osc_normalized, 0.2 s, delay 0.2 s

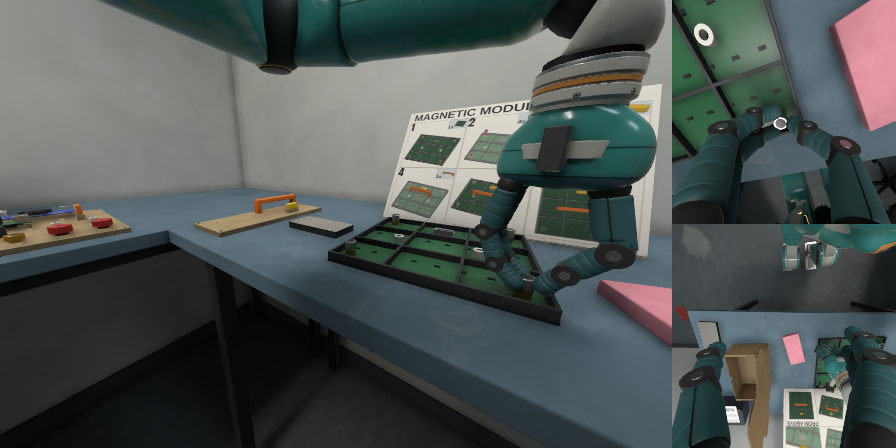R 290 -150 1084, 0 0 -100, 0 100 0, 126, tips 0 -75 146, 12 74 147, -12 74 147. L 441 -5 833, 0 0 -100, -36 -93 0, 4, tips 0 11 144, 12 -11 145, -12 -10 145. Base. Head 33 16. Camera 172 50 940, 81 52 -27, 54 -84 0

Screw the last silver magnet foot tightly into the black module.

[0.000, 0.000, 0.000, 0.000, 0.000, 0.000, -1.00, 0.000, 0.000, 0.000, 0.000, 0.000, 0.000, 0.000, 0.000, 0.000, -0.005, 0.006, 0.000, 0.001, -0.001, -0.656, 1.00, 0.000, 0.000, 0.000, 0.000, 0.000, 0.000, 0.000, 0.000, 0.000, 0.000, 0.000, 0.000, 0.000, 0.000]
